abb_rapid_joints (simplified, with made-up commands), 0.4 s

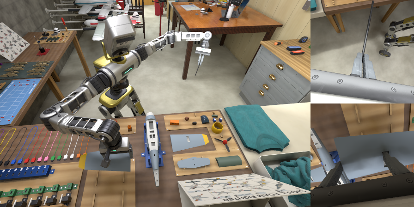R joints 126 73 -112 90 100 -102 67, 415 -443 204, 0 0 -100, -78 -62 0, 97. L joints 118 74 -112 61 127 -99 -89, 433 482 200, 10 -53 -84, -98 -18 0, 5. Torso joints 397. Base. Camera 706 -600 851, -37 58 -72, 84 54 0
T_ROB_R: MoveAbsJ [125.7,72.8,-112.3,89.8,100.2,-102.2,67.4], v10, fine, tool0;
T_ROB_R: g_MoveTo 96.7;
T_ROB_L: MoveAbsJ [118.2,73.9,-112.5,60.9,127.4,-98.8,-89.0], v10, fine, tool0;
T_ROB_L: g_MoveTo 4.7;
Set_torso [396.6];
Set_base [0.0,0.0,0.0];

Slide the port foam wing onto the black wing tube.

T_ROB_R: MoveAbsJ [125.2,72.8,-111.4,89.7,100.1,-102.6,67.5], v150, fine, tool0;
T_ROB_R: g_MoveTo 96.5;
T_ROB_L: MoveAbsJ [117.7,73.9,-111.8,60.9,127.2,-98.9,-89.0], v150, fine, tool0;
T_ROB_L: g_MoveTo 0.2;
Set_torso [439.9];
